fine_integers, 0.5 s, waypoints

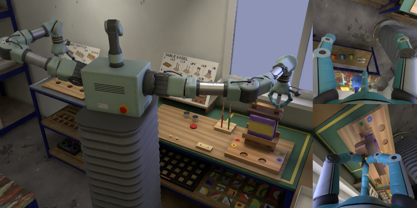R 325 -734 318, 0 0 -100, -35 93 0, 11, tips 0 -14 132, 9 6 131, -13 9 131. L 243 459 441, 0 0 -100, 48 -88 0, 142, tips 0 82 147, 71 -41 147, -71 -41 147. Base. Camera -1136 -600 1131, 81 29 -50, 32 -95 -3
32531,-73421,31777,-5663,30895,-23,1124,0,-1439,13191,937,605,13103,-1255,876,13129,24295,45879,44104,30425,7715,-18,14210,0,8199,14658,7111,-4102,14653,-7107,-4099,14655,0,0,0

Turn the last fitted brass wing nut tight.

32704,-73447,31714,13205,28480,-44,0,0,-1161,13019,739,304,13004,-1283,586,13085,24307,45908,44095,30414,7713,-26,14210,0,8201,14656,7112,-4102,14652,-7112,-4101,14653,1,-1,-1
